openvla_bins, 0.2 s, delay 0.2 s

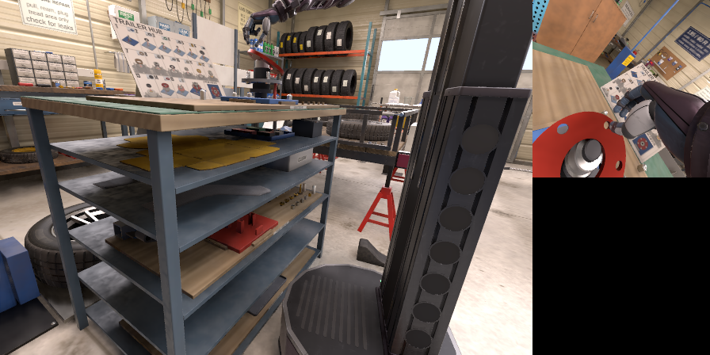R -45 -450 828, -35 90 27, -94 -31 -16, 15, tips 13 25 104, 20 52 105, 5 53 105, -8 34 56, -18 33 50. Base. Camera 891, 5 -95 -30

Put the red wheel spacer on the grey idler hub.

128 128 128 128 128 128 7 128 134 126 127 123 127 128 124 127 128 128 127 128 128 127 128 128 128
